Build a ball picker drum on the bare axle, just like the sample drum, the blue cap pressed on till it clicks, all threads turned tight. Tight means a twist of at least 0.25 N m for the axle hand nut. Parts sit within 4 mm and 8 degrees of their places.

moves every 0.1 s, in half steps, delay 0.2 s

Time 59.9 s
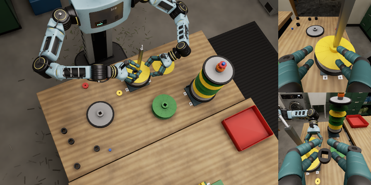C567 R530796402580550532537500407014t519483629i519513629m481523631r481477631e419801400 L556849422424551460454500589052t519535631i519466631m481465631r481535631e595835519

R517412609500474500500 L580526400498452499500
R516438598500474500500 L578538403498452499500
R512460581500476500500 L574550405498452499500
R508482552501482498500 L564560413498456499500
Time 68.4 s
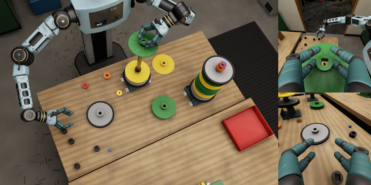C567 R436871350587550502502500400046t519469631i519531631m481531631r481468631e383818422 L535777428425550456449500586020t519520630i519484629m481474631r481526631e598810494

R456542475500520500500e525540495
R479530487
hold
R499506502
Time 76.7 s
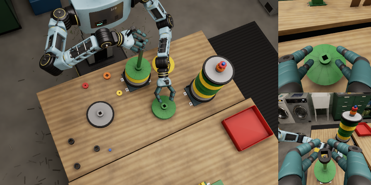C567 R535777428581551531535500406014t519483629i519514628m481523631r481477631e428792400 L577873389515550415402500482052t519534631i519466631m481465631r481535631e577853511

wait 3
R497500500 L497498500
L496498499
hold
hold
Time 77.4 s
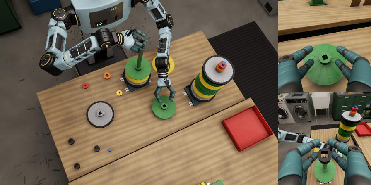C567 R535777428581551531535500406014t519483629i519514628m481523631r481477631e428792400 L577873388515550415402500482052t519534631i519466631m481465631r481535631e577853511

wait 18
R500502503 L500500500
R505512507 L502510489
R511526509498502499500 L505522475
R509540508 L506532466
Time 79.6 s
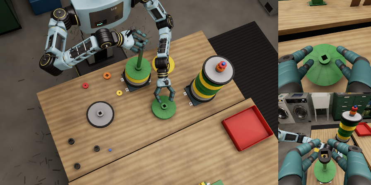C567 R535778428581551531535500406014t519483629i519514628m481523631r481477631e428793400 L577873388515550415402500482052t519534631i519466631m481465631r481535631e576854511

R506550505 L506538466
R500556503 L504540474
R499560502 L502536486t500494500i500506500m500506500r500494500
R497570503 L500528494t500488500i500512500m500512500r500488500
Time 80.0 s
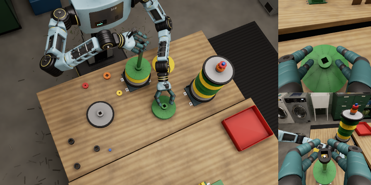C567 R536784428581550530535499406014t519483629i519514628m481523631r481477631e427796400 L578879383515550415402500482052t519534631i519466631m481465631r481535631e574854506

R497584503 Lt500488500i500512500m500512500r500488500
R497606503e472548505 Li500508500
R499626502e465556507 L499496502t500499499i500503499m500504499r500496499
R499640502 L499480502t500498498i500506498m500509497r500491497
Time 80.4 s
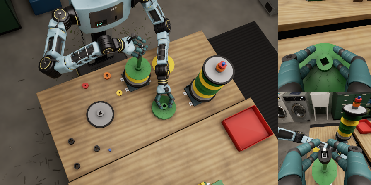C567 R536796428581550530535499406014t519483629i519514628m481523631r481477631e424803400 L578883381515550415402500482031t519523631i519476631m481474631r481526631e573855505

R499646502 L497458503500504500500
R497644503 L494428510500514500500t500498499e543470508
R497638503 L487408521500524500500e564454518
R497618503 L480402533500536500500
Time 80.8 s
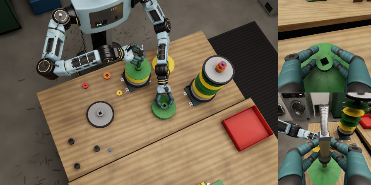C567 R536818428581550530535499406014t519483629i519514628m481523631r481477631e419813402 L578880381515550415401500483023t519521629i519481629m481474631r481526631e575854505

R497592503 L476406537500544500500
R497558503t500496500i500504501m500495498r500505498 L473412540500550500500
R499530502t500490502i500512503m500503500r500497500 L472416542499550502500
R499510502t500486502i500517503m500508500r500492500 L472416542499552502500
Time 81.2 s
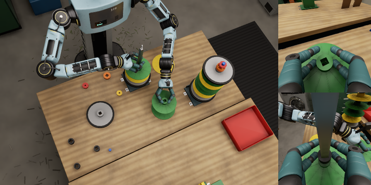C567 R536836428581550530535499406014t519483629i519514628m481523631r481477631e416820404 L575865386499550414400500502022t519520629i519482629m481474631r481526631e587844510

R494498500m500509500r500491500 L472416542499552502500
R475486492 L470410538500552500500
R452478482i500504500m500503500r500497500 L468406534500550500500
R430472471t500499500 L467398529500552500500
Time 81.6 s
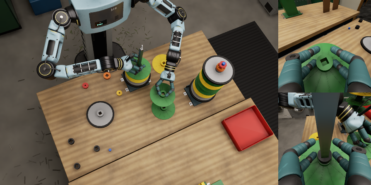C567 R536839428581550530535499406042t519470631i519529631m481530631r481470631e415821405 L570852393475550417404500529022t519520629i519482629m481474631r481526631e595834514

R418476461500504500500 L464392527499552502500
R423492442500510500500 L462386523499552502500
R436514421500516500500e430482527 L460380519499552502500
R446534401500522500500 L460374513500552500500
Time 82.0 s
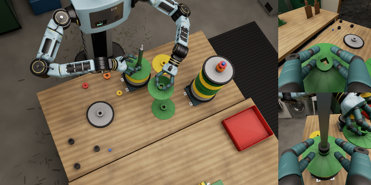C567 R526835423582550528533499406046t519469631i519531631m481531631r481468631e403818408 L565837397454551427416500554022t519520629i519482629m481474631r481526631e597829510

R450548386500526500500 L458368509500552500500
R450554378502530501500 L456364505500550500500
R448558373500532500500 L455362501499548502500
R446558372500534500500 L453360499499546502500
